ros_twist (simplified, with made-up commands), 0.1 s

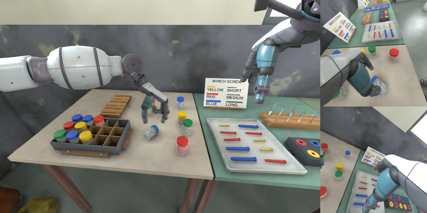R 670 -116 306, 0 0 -100, 100 0 0, 119, tips 21 -14 152, 30 130 154, 6 130 155. L 679 197 90, -36 -1 -93, -57 79 21, 40, tips 21 -16 153, 21 -99 155, 8 -54 93. Camera 260 29 458, 79 27 -55, 32 -95 0

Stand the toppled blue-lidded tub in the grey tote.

right_twist: {linear: {x: 0.000, y: 0.000, z: 0.000}, angular: {x: 0.00, y: 0.00, z: 0.00}}
right_gripper: {position: 0.119}
right_thumb: {thumb_x: 0.000, thumb_y: 0.000, thumb_z: 0.000}
right_index: {index_x: 0.000, index_y: 0.000, index_z: 0.000}
right_middle: {middle_x: 0.000, middle_y: 0.000, middle_z: 0.000}
left_twist: {linear: {x: -0.005, y: 0.007, z: 0.005}, angular: {x: -0.22, y: 0.27, z: -0.64}}
left_gripper: {position: 0.040}
left_thumb: {thumb_x: 0.000, thumb_y: 0.000, thumb_z: 0.000}
left_index: {index_x: 0.000, index_y: 0.000, index_z: 0.000}
left_middle: {middle_x: 0.000, middle_y: 0.000, middle_z: 0.000}
